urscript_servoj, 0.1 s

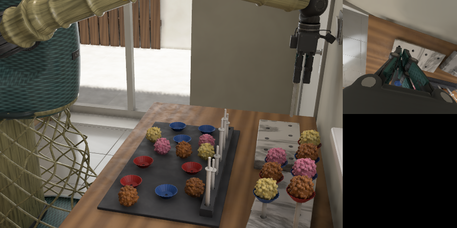R joints 114 5 41 48 -40 -77 28, 991 -63 204, -1 0 -100, -3 -100 0, 5. Torso joints 602. Base. Camera 842 -1386 627, -18 90 -40, 98 20 0
servoj([1.9920, 0.0950, 0.7118, 0.8449, -0.6970, -1.3493, 0.4822])
rq_move(245)
set_torso([0.602])
set_base([0.000, 0.000, 0.0000])

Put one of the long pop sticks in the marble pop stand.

servoj([1.9939, 0.0983, 0.7100, 0.8561, -0.6986, -1.3378, 0.4856])
rq_move(255)
set_base([0.000, 0.000, 0.0002])
